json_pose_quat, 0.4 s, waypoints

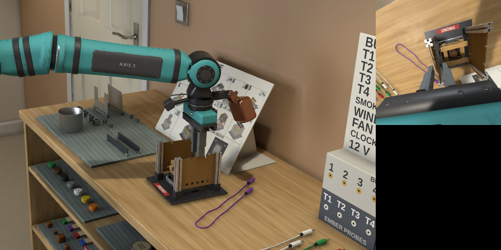R 544 -415 139, 0 0 -100, 44 90 0, 22. Base. Camera -669 -1295 795, 74 56 -36, 62 -79 4
{"arm": {"position": [0.544, -0.415, 0.139], "rotation": [0.002, 0.226, 0.974, 0.001], "gripper": 0.022}, "base": [0.000, 0.000, 0.000]}

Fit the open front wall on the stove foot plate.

{"arm": {"position": [0.603, -0.270, 0.164], "rotation": [0.003, 0.385, 0.923, 0.001]}}
